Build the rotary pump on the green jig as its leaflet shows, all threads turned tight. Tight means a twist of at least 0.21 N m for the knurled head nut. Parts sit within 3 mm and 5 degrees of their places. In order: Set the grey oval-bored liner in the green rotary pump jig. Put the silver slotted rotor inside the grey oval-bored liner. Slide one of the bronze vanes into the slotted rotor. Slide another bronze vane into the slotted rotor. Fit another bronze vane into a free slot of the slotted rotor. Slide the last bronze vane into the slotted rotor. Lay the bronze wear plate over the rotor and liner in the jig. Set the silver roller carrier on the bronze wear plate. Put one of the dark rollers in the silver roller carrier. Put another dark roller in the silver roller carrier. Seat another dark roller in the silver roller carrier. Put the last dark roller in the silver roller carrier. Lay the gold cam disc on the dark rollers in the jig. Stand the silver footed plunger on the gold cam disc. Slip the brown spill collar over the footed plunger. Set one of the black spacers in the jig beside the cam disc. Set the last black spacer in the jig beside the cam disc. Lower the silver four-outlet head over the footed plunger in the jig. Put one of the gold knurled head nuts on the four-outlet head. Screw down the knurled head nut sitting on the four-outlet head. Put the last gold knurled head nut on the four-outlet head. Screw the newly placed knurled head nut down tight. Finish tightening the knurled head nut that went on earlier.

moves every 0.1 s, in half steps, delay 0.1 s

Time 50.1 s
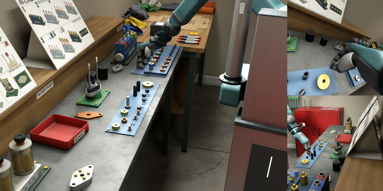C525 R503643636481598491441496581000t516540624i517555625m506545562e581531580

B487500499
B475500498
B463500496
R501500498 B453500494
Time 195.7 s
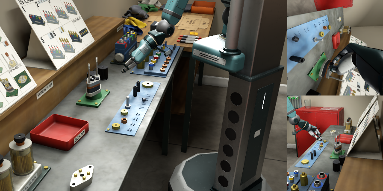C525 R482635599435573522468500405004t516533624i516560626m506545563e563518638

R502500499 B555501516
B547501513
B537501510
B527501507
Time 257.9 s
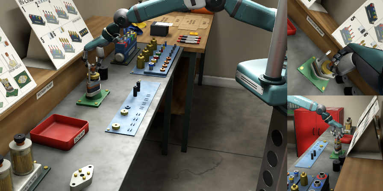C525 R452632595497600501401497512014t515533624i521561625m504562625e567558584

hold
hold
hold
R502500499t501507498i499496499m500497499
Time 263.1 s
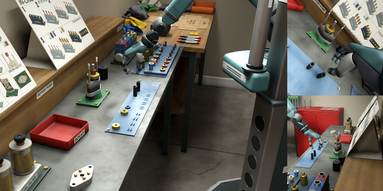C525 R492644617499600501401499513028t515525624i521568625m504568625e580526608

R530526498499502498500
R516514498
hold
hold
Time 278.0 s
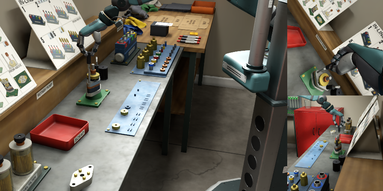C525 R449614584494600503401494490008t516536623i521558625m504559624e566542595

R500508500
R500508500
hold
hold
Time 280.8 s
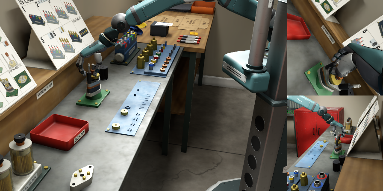C525 R449635584494600502401495490025t515527624i522567625m504568625e562549595

R499446498
R501430498t500493500i500506500m500506500
R507416490500498500500t500481500i500518500m500517500
R512418478499496498500t500479500i500521500m500518501
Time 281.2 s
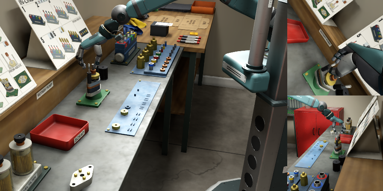C525 R449624584494600502401494490028t515525624i522568625m504569625e564545595

R519462457499494498500m500515500
R524514445499494496500
R521546450499494496500
R515548465499496498500
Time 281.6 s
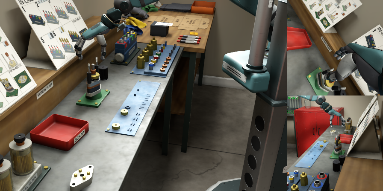C525 R453616576495600502401496486068t515505624i522589625m504589625e568540592

R511542480
R506532490
R503518495500500500500
hold
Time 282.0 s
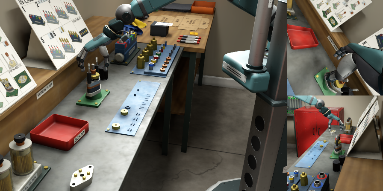C525 R455625571496600501401497484070t515505624i522589625m504590625e567542590

R500500500
hold
hold
B493500495
B482500487
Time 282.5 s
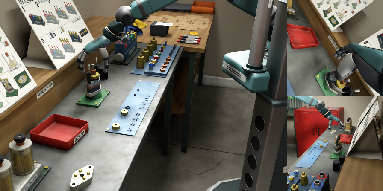C525 R455626571496600501401497484070t515505624i522589625m504590625e567542590

B469501476
R503498497 B458501468
B448502461
R500500500 B441502456
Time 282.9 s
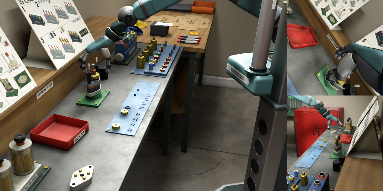C525 R458626572496600501401497490070t515505624i522589625m504590625e570542584

R500500500 B436503452
B434503452
B435503452
R500498500 B440502456
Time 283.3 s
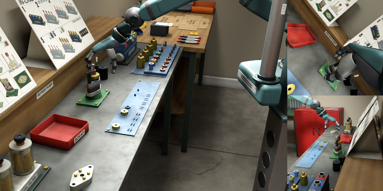C525 R464626572497600502400497504070t515505624i522589625m504590625e577542568

B446502460
B455502466
B465501474
R500500500 B478501485
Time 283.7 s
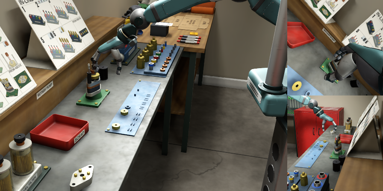C525 R469626571497600503401497516070t515505624i522589625m504590625e580542553

R499500498 B490500494
B495500498
B491500497
B482501494
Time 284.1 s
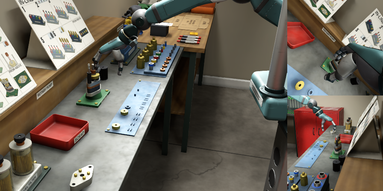C525 R470626569497600502402497519070t515505624i522589625m504590625e581542549

B474501493
B466501493
B460501492
B453501488
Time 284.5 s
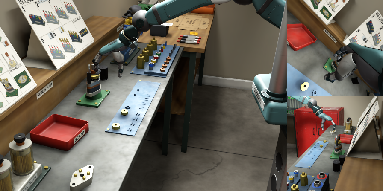C525 R470626563497600502402497521070t515505624i522589625m504590625e581542540

B448501487
B442501485
B438501484
B434501482
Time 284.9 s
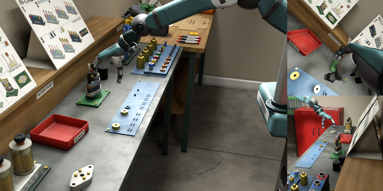C525 R470626551497600503403497524070t515505624i522589625m504590625e580542522

R500500500 B430501481
B427501480
R500500500 B427502480
B426502479
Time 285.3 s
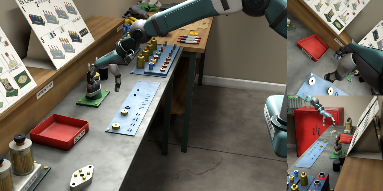C525 R470626530497600503405497530070t515505624i522589625m504590625e578542496

B427502481
R499500498 B427501482
B429501482
B431501481
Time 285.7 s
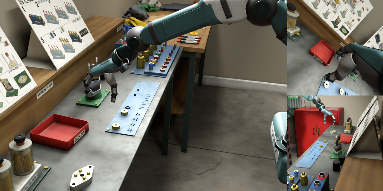C525 R468626510497600503407497536070t515505624i522589625m504590625e574542470

B435501481
B439501483
B444501484
B450501486
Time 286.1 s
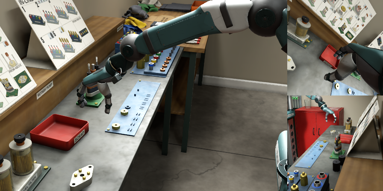C525 R466626493498600503409497540070t515505624i522589625m504590625e569542446

B456501488
B462501491
B469501493
B477500495
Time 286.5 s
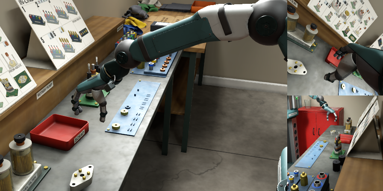C525 R464626481498600503410497544070t515505624i522589625m504590625e565542430

B484500497
B492500498
hold
hold
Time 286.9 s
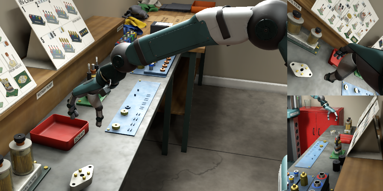C525 R461626474498600503411497545070t515505624i522589625m504590625e563542424

hold
hold
hold
hold
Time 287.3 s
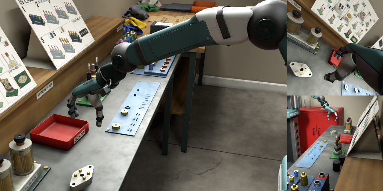C525 R462626474498600503411497545070t515505624i522589625m504590625e563542424

hold
hold
R499514490
R498530478499498498500
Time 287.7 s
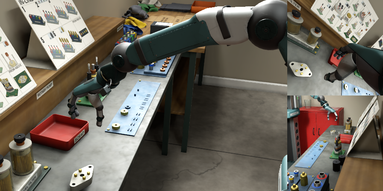C525 R462626474498600503411497545070t515505624i522589625m504590625e563542424

R496548464498496499500
R493562454498494499500
R493574446498494499500
R493578446498494499500
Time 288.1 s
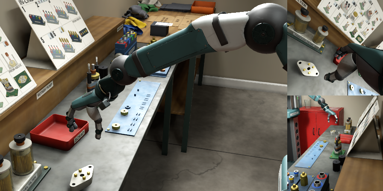C525 R461635468499600502410498543070t515505624i522589625m504590625e561544422

R493574454498496499500
R495564466498496499500
R498550480
R499536488
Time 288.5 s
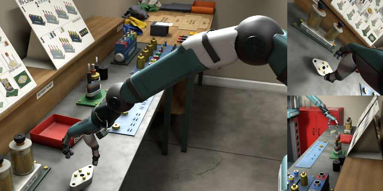C525 R460651458500600500408500540070t515505624i522589625m504590625e556550420

R498518494
hold
hold
R502500499
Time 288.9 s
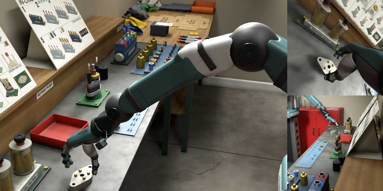C525 R460656457500600500408500539070t515505624i522589625m504590625e555553420

hold
R500508500
R500518500
R500530500
R500534500
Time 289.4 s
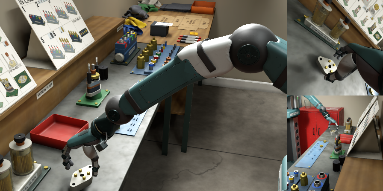C525 R460658457500600500408500539070t515505624i522589625m504590625e554554421

R500532500
R500522500
R502512499
hold
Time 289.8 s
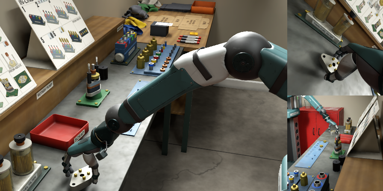C525 R460664457500600500408500539070t515505624i522589625m504590625e553558421

hold
hold
Rt500514500i500488500m500488500
hold
Rt500512500i500488500m500488500
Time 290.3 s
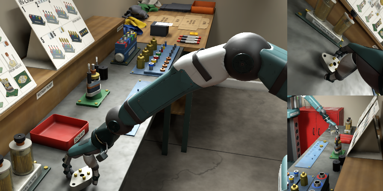C525 R460664457500600500408500539064t515507624i522586625m504587625e553558421

Rt500502500i499499500m501501500
Rt501513498i499493499m501499499
Rt501525495i499486498m501495498
Rt502529493i499482497m500492498
Rt502530493i499479496m500488498
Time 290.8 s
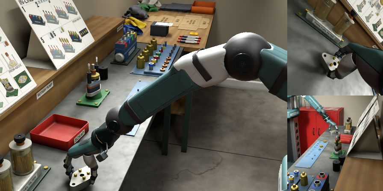C525 R460664457500600500408500539049t515516624i521580625m504580625e553558421

hold
hold
R500498500
R500494500
R501482502
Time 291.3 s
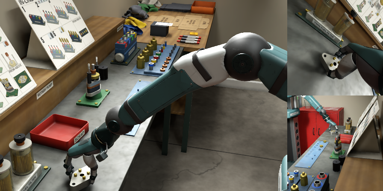C525 R460664457500600500408500539048t515516624i521579625m504579625e553558421

R504464505
R511448518500502500500
R519432536500506500500t502528493i500481496m500490498
R529426556500510500500
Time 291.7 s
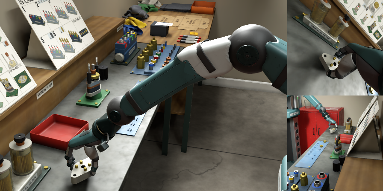C525 R461657459500600500409500540048t515516624i521579625m504579625e555554421

R537428573500514500500i500482497m500491498
R542434582500514500500
R545438585500516500500
R546440587500516500500t503527494
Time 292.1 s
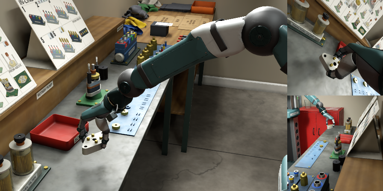C525 R468642475500600500413500549048t515516624i522579626m504579625e561546425

R546442589500516500500
R543446584499514498500
R537454573499512498500
R530462556500510500500
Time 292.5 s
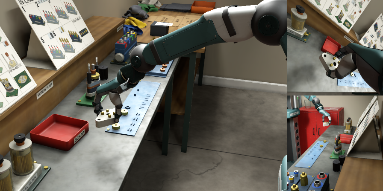C525 R477631492500600499419501558048t516516624i522579626m504579625e568542431

R524472541t502526494i499483497
R516480527502504499500
R508492512
hold
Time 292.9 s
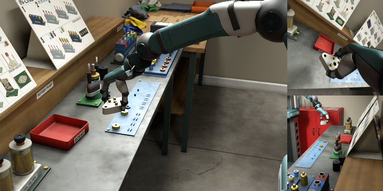C525 R481626500500600500421500562048t516516624i522579625m504579625e570541434

hold
hold
B502500501
B506500503
B513500507
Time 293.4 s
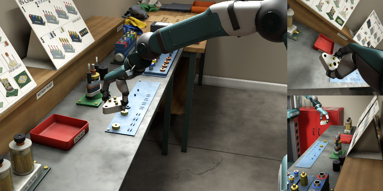C525 R481626500500600500421500562048t516516624i522579625m504579625e571541434

B520500511
B527500515
B533501518
B540501521
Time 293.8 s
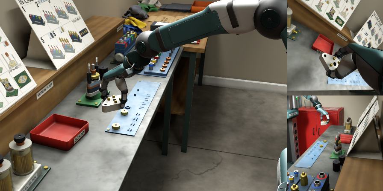C525 R480626503500600500420500560048t516516624i522579625m504579625e571541440

R499498498 B546501523
R500498500 B551501526
B556501530
R499498498500500500500 B561502533
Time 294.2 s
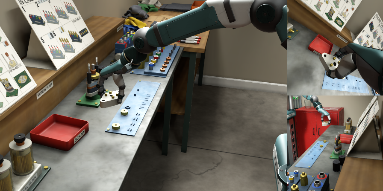C525 R477626511500600500416500554048t516516624i522579625m504579625e573541454

B564502535
B568502536
B570502537
B573503539
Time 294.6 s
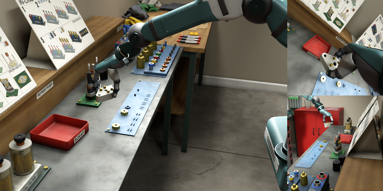C525 R471626523500600500410500544048t516516624i522579625m504579625e573541474

B574503540
B575503539
B574503539
B574503539
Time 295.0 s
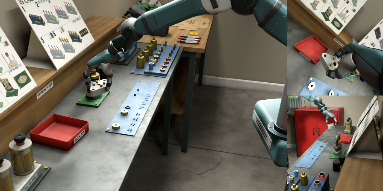C525 R464626534500600500406500533048t516516624i522579625m504579625e570541498

B573503538
B572503537
B569503536
B566502534
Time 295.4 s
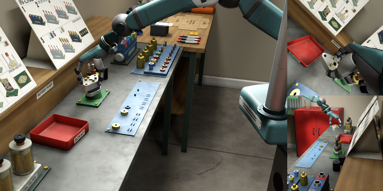C525 R455626544500600500402500522048t516516624i522579625m504579625e565541521

B562502532
B558502531
B553502529
B547502524
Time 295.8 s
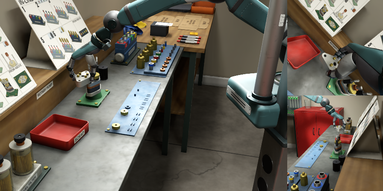C525 R448626551500600500401500513048t516516624i522579625m504579625e558541540

B541501521
B536501517
R501498502 B529501515
B523501512
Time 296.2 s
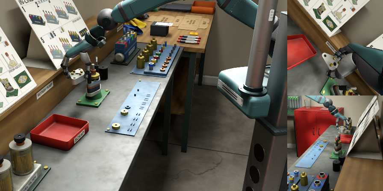C525 R442626557500600500400500507048t516516624i522579625m504579625e553541553

B516501508
B509501504
hold
hold
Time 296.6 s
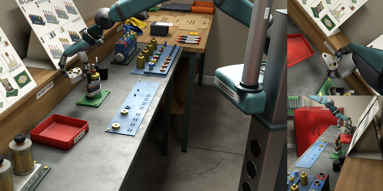C525 R439626560500600500400500504048t516516624i522579625m504579625e550541558

hold
hold
hold
hold
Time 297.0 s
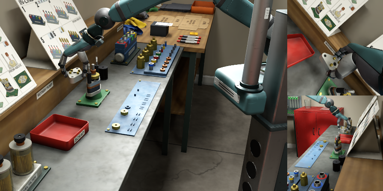C525 R439626559500600500400500504048t516516624i522579625m504579625e550541558

hold
hold
hold
R504484507 B500500500
R507470517500502500500
